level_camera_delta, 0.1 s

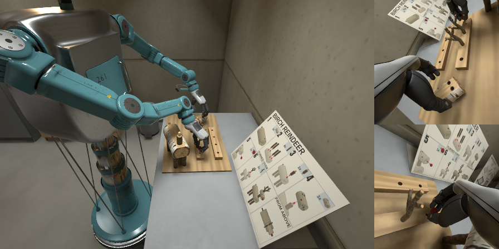R 68 594 634, 2 100 -2, 74 -2 -68, 11, tips 16 34 124, 24 60 125, 6 62 125. L 77 580 916, 0 100 0, -73 0 69, 64, tips 15 -8 124, 24 -86 125, 7 -86 125. Base. Camera 1460, 1 59 81, 100 -1 0

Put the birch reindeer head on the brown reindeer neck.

R500470499501500500489t501511497i499496499m500494498 L500500501500500500500t500500500i500500500m500500500 B500500500
